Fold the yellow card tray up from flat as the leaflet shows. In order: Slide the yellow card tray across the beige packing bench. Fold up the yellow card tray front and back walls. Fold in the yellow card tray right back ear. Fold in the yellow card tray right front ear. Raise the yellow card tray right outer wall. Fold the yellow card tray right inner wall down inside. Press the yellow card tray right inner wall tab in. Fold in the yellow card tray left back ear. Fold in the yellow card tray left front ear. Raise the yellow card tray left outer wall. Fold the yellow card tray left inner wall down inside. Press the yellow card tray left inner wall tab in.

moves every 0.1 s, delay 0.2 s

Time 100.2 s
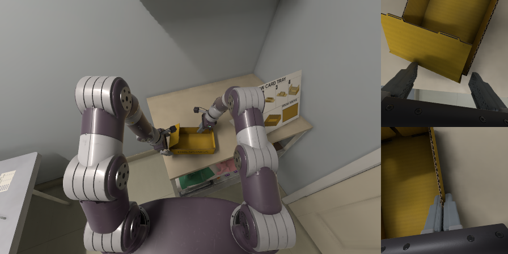C551 R513676383459591503500497600006e541575333 L475670355529590531521526406094e456553312

hold
L500503497
L501502497
L506495497
L512488497
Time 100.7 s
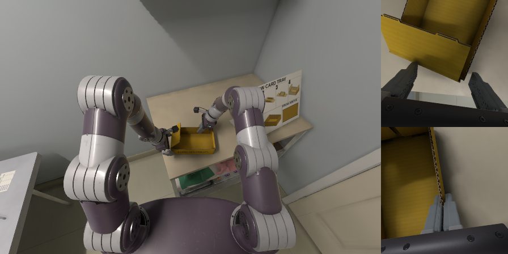C551 R513676383459591503500497600006e541575333 L476670355529591530520525405094e456553312

L518487499
L521491499500500501500
L522496499499500502500
L522500500499499502500
L521505500496499503500
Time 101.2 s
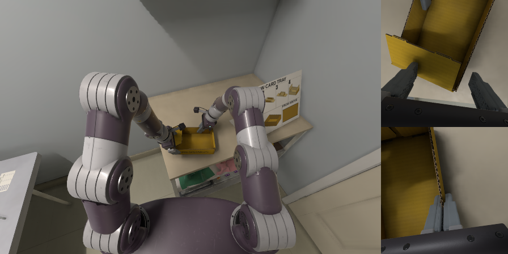C551 R513676383459591503500497600006e541575333 L486665354527592529521524405094e463549308

L519508499494499504500
L514509500493500504500
L507509501492500504500
L502508501492499504500
L500509501492499505500
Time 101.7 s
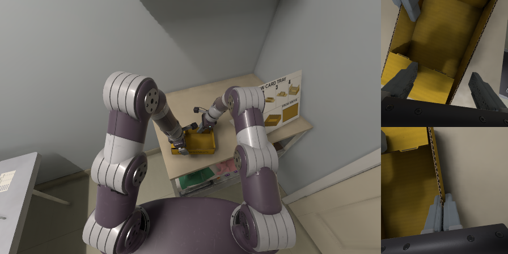C552 R513676383459591503500497600006e541575333 L493670354519597518520514403094e471552312

L498514500490499508500
L495518500489499511500
L490520499490499512500
L487519501491499511500
L488513506494500508500
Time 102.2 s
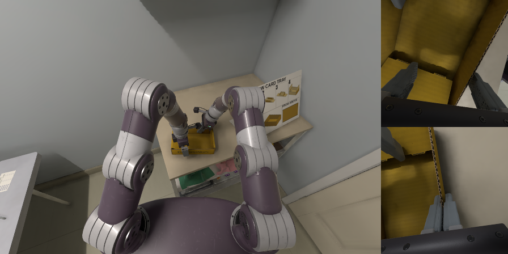C552 R513676383459591503500497600006e541575333 L491677355503600502521501402094e476560318

L488506509497500505500
L486502506
L484501502499500501500
L480501498
L480503497
